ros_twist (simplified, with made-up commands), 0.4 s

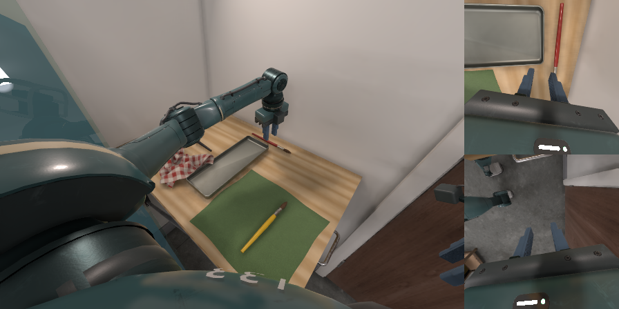R 427 -196 936, 0 -1 -100, 100 -2 0, 36. L 626 284 907, 14 -2 -99, 94 -31 14, 30. Base. Head 38 42. Camera 95 52 1309, 59 46 -67, 62 -79 0

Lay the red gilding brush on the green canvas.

right_twist: {linear: {x: 0.000, y: 0.000, z: 0.000}, angular: {x: 0.00, y: 0.00, z: 0.00}}
right_gripper: {position: 0.036}
left_twist: {linear: {x: 0.091, y: -0.007, z: -0.071}, angular: {x: -0.07, y: -0.05, z: 0.49}}
left_gripper: {position: 0.030}
cmd_vel: {linear: {x: 0.000, y: 0.000}, angular: {z: 0.000}}
head: {pan: 0.00, tilt: 0.00}
